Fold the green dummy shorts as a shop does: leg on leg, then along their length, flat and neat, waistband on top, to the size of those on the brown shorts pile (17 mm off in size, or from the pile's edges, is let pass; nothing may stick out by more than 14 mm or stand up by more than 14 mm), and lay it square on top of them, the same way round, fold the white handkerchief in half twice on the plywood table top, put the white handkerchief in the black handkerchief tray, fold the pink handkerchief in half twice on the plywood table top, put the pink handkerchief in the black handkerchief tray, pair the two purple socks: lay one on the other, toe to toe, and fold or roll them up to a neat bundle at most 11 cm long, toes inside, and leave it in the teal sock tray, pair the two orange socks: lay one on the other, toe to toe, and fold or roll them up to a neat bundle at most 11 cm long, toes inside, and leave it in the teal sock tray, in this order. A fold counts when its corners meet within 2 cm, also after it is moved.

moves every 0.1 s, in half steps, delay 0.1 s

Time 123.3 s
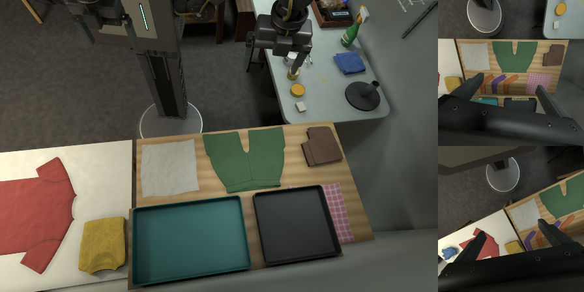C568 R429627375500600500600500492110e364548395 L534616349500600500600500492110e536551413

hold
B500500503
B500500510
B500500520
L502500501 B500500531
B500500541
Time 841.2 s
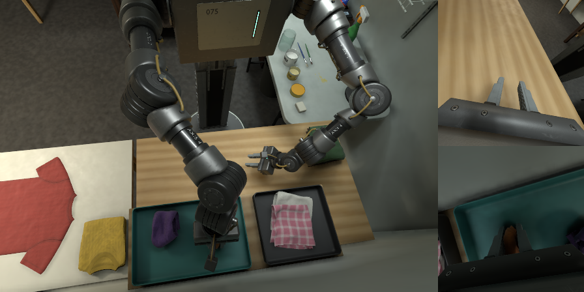C568 R503681246503595469400500490023e466603317 L540740331434572522531500595030e619646350

R500500500500500500494
R500500500500500500497
hold
hold
R500500500500500500497
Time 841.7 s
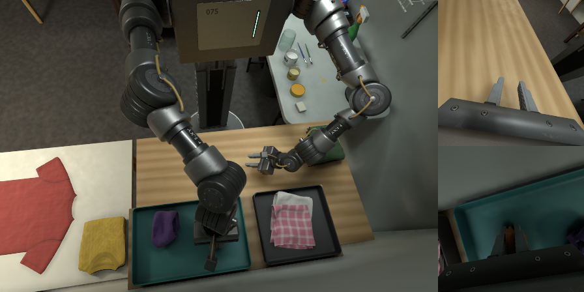C568 R503682246503595469400500490015e466603317 L540740331434572522531500595030e619646350

hold
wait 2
R500500500500500500497
R500500500500500500506
hold
hold
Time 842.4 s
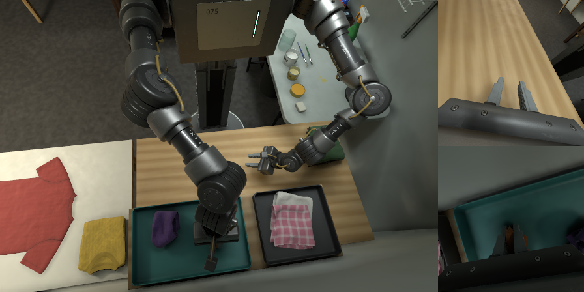C568 R503682246503595469400500490012e466603317 L540740331434572522531500595030e619646350

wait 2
R500492502502500501500
R500488502504500501500
R499484504506500500500
R498488507509500502500
R494490510509502502500
R493494514508504500500
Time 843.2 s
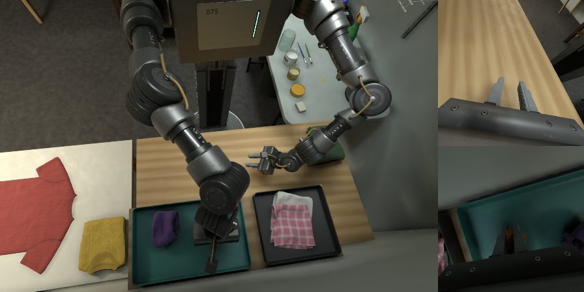C568 R503679246502596473400499490012e469603318 L540740331434572522531500595030e619646350

R491496515506504500500
R493498514504504501500
R496500509
R499500504500502500500
hold
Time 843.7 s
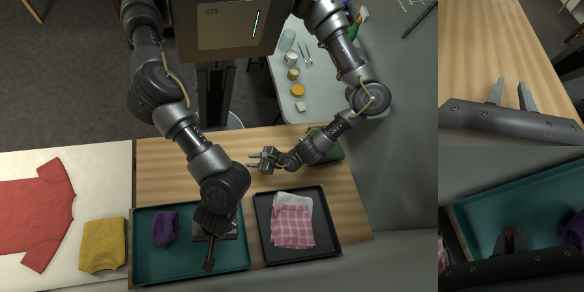C568 R502678249501598478400499493012e469602318 L540740331434572522531500595030e619646350

hold
hold
hold
R498502500489498499500
R498502500477496500500
R499500502472494497500
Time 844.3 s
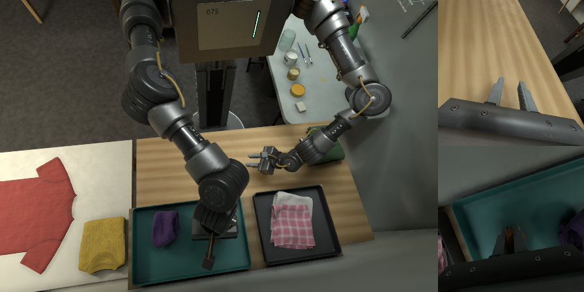C568 R502679249501596473400499493012e467601317 L540741331434572522531500595030e619646350

R499498504474494496500
R498500509481496497500
R499502513487496497500
R502502514
R499500513498498500500
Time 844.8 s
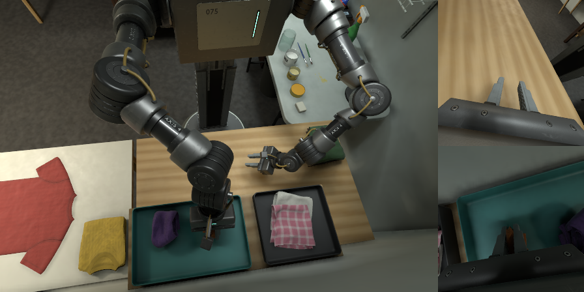C568 R501679251505590457401500489012e452598316 L540740331434572522531500595030e619646350

R498500509
hold
hold
hold
R500500506
R497500511
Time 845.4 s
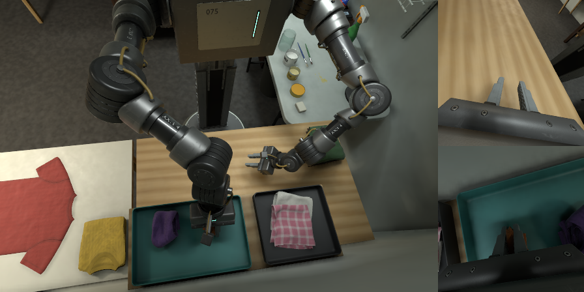C568 R501679253504590457401499489012e451597316 L540740331434572522531500595030e619646350

R496500516
R496500516
R497500513502500500500
R499500511
R498500507502500501500
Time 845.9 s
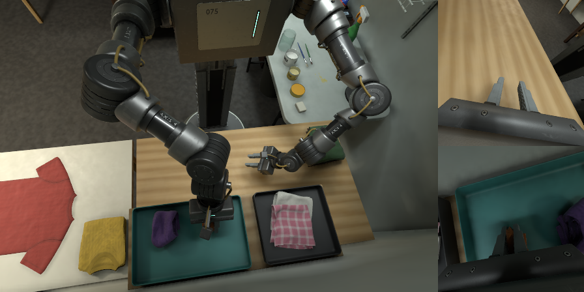C568 R501679256504590457401499488012e448596316 L540740331434572522531500595030e619646350

R499500504
hold
hold
hold
R501498496506500500500
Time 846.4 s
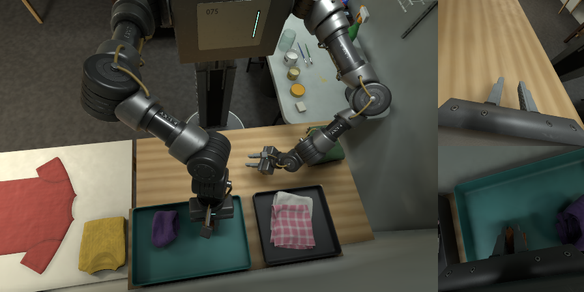C568 R500679257504591458401499488012e449596316 L540740331434572522531500595030e619646350

R500494492513500501500
R501490487517500502500
R503488487517500502500
R503488487517500502500
R503488487515500502500
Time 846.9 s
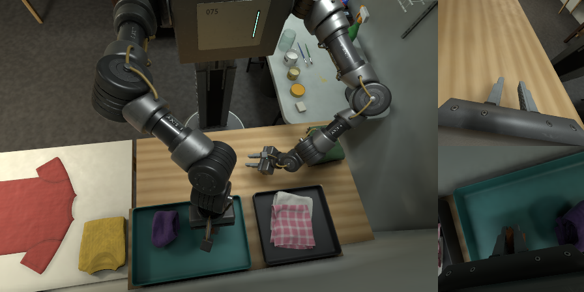C568 R501677254503595469401500488012e454597316 L540740331434572522531500595030e619646350

R500490485513500503500
R502490485511500501500
R501494489
R501496496
hold
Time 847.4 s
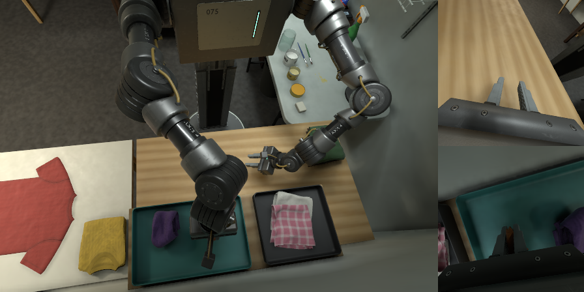C568 R501675251502597478401500488012e465599318 L540741331434572522531500595030e619646350

hold
hold
hold
hold
hold
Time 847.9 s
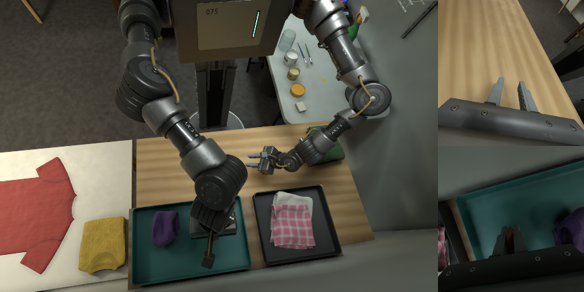C568 R501675251502597478401500488012e465599318 L540740331434572522531500595030e619646350

hold
R501494489498500500500
R503492479494500500500
R506496474489500499500
R504504476489500499500
R502512483492500500500
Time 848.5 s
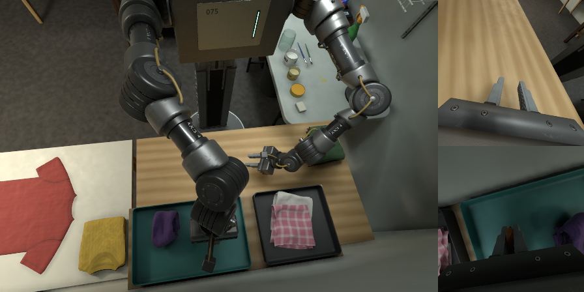C568 R502674248502597474401499488012e466599318 L540740331434572522531500595030e619646350

R499518490494500500500
R498522499
R497522503
R498518507
R500516506500500500510
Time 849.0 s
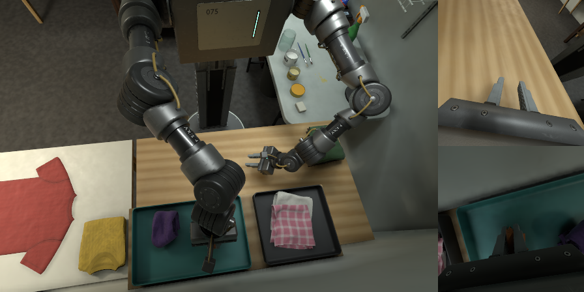C568 R502679246503595470401499489012e465602317 L540740331434572522531500595030e619646350

R499510504500500500504
R500506502500500500516
hold
hold
R498500500
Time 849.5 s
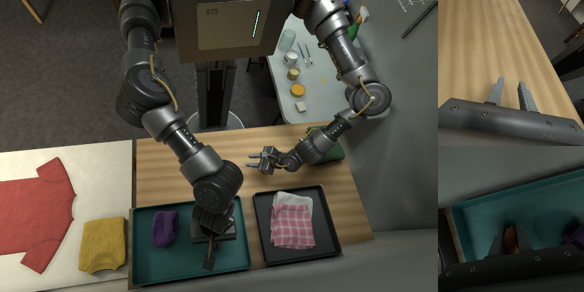C568 R502681246503595470401499488028e464603316 L540740331434572522531500595030e619646350

R498500500500500500516
hold
hold
hold
R500498500500500500518
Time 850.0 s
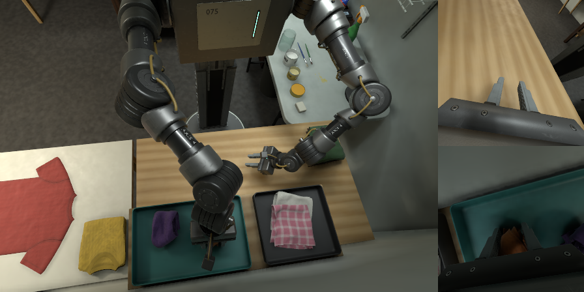C568 R501681246503595470401499488044e463603316 L540740331434572522531500595030e619646350

hold
hold
hold
R500498502500500500514
R500488502
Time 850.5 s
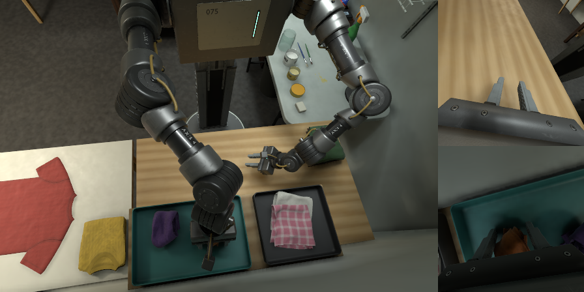C568 R501681246503595470401499488062e463603316 L540740331434572522531500595030e619646350

R499476502500502500507
R499468504501506498500
R500466508503512495505
R498466509504520493500
R498472509504526493505
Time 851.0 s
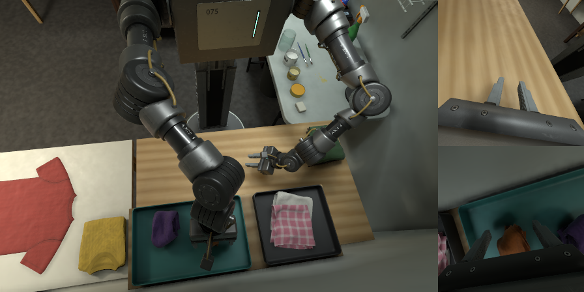C568 R501675247503595470400501493087e463599317 L540740331434572522531500595030e619646350

R499476511506528492500
R501478510506528492504
R501480510506530492500
R501482510506532492504
R501488512506536492500
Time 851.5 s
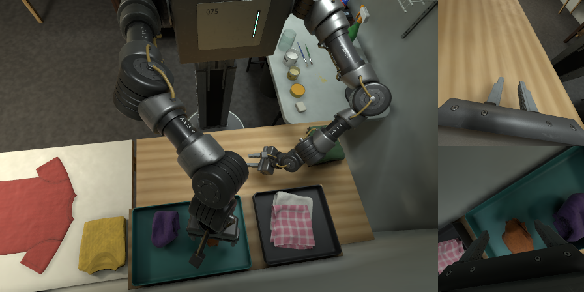C568 R501669249503597474402508517096e464597318 L540740331434572522531500595030e619646350

R499492511504538491503e500490502
R499496511504540491500
R499494511504540491504
R499496513506540490500e502498500
R499496511506540492503e501488506
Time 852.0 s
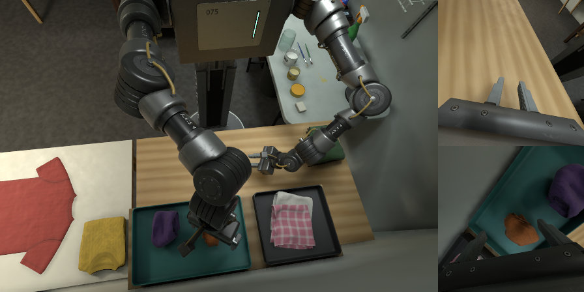C568 R501667252503597477414514549107e464596318 L540740331434572522531500595030e619647350

R501496510506540492500e500488506
R501498510504540493500e501490504
R501500510504540493500
R500502506504538493500
R500504506504538493500
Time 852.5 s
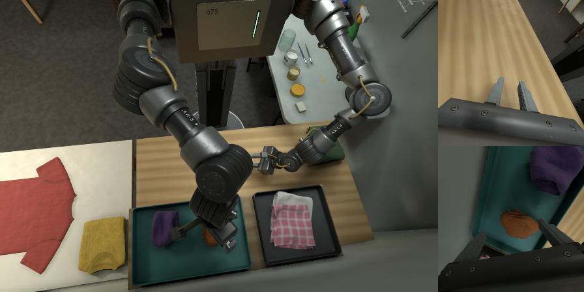C568 R501666255502598480437517576110e465594319 L540740331434572522531500595030e619646350

R499504504504538493500e504500501
R499504504505538495500
R500502506505538495500
R501502506504538493500e502498501
R499502504504536493500
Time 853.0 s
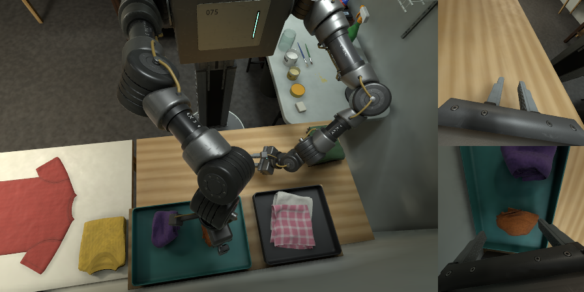C568 R501667256502599483467516593110e466595319 L540740331434572522531500595030e619647350

R499502502503522495500
hold
hold
hold
R497514503505496503500
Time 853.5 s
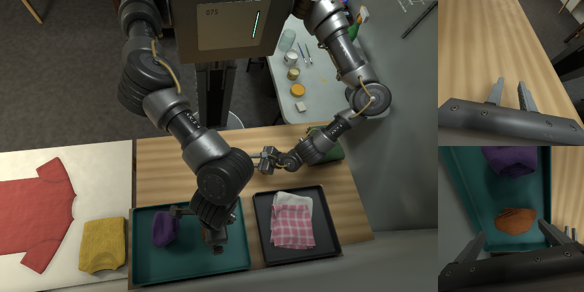C568 R501668256503599485483515597110e466595319 L540740331434572522531500595030e620647350

R493530506511492503500
R497540505513492503500
R499540502511494501500
R501536504507496502500e516520500
R499532504e501510498
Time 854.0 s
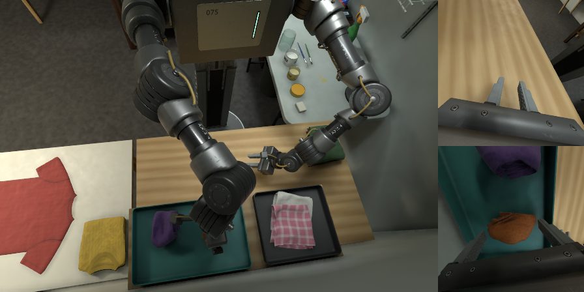C568 R501676257501600493478507597110e473601319 L540741331434572522531500595030e620647350

R497528505
R497524503
R500516500
hold
hold
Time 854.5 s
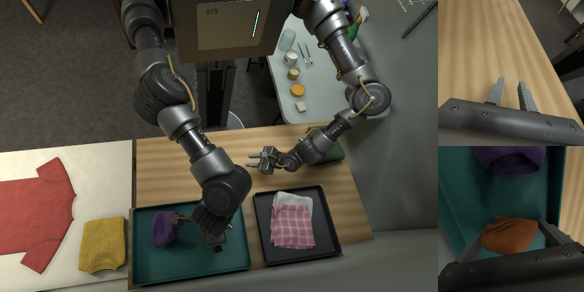C568 R500682258501600494478506597110e472604318 L540740331434572522531500595030e619646350

hold
hold
hold
R498500499502500500493
R499500496502500500486
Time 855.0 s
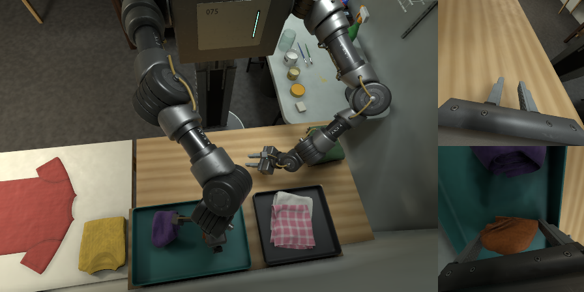C568 R500681258501600494478506597110e472604318 L540740331434572522531500595030e619646350

R500500498500500500500
hold
hold
hold
R500500500500500500494
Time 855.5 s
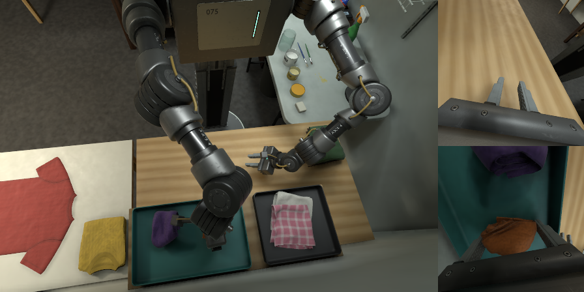C568 R500681257501600494478506597096e473605318 L540740331434572522531500595030e619646350

hold
hold
hold
R500500500500500500494
hold
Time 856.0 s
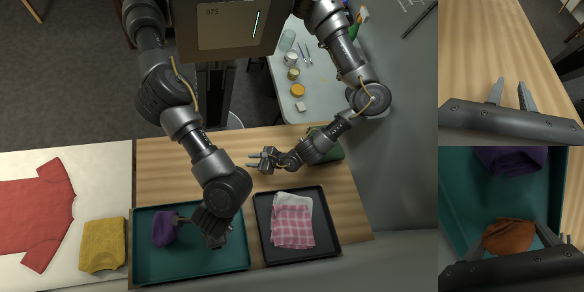C568 R500682257501600494478506597085e473605318 L540740331434572522531500595030e619646350

hold
hold
R500500500500500500495
hold
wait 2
R498500500500500500495
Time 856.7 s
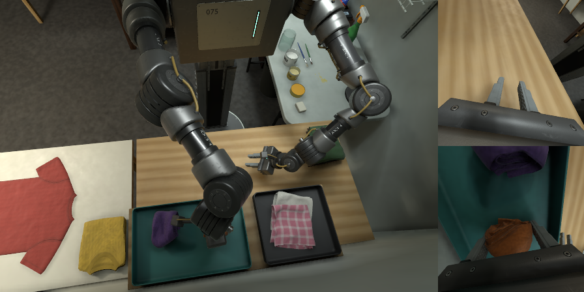C568 R500682257501600495478505597079e473605318 L540740331434572522531500595030e619646350

hold
hold
hold
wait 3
R500496500500500500497
R500492500
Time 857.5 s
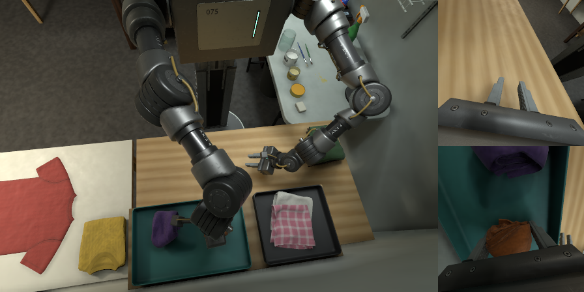C568 R500682257501600495478505597074e473605318 L540740331434572522531500595030e619646350

R500488500
R500486500
R500486502
R500488502
hold
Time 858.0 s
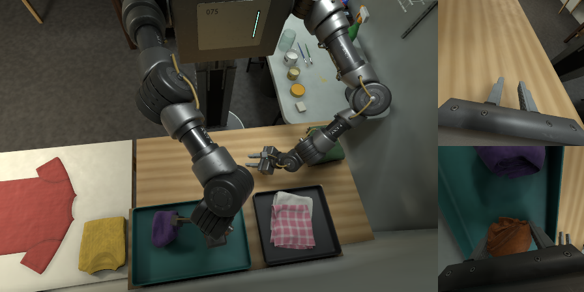C568 R500679257501600494478506597071e474603319 L540740331434572522531500595030e619646350

hold
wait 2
R500494500
R500488500498500499500
R500486500
R498488500498500499500
